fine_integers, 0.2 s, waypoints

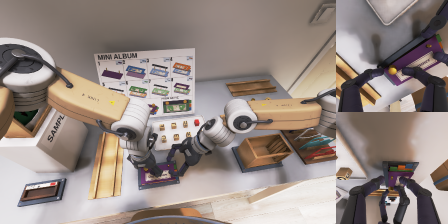R 304 -26 37, -7 58 -82, -99 -10 1, 32, tips 0 -24 146, 0 24 147. L 295 68 22, -1 1 -100, -49 -87 -1, 36, tips 0 28 130, 0 -24 131. Base. Camera 93 -5 603, 63 -3 -77, -5 -100 0
30391,-2582,3740,-19711,17896,6393,3165,0,-2435,14606,0,2390,14686,29495,6759,2194,-30322,7848,126,3553,0,2816,12993,0,-2397,13074,0,0,0

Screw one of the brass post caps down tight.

30400,-4009,6083,-19892,18251,5817,3487,0,-2389,14622,0,2729,14844,29553,7350,4968,-30314,7843,113,569,0,1456,12498,0,-682,12244,-25,-2,1
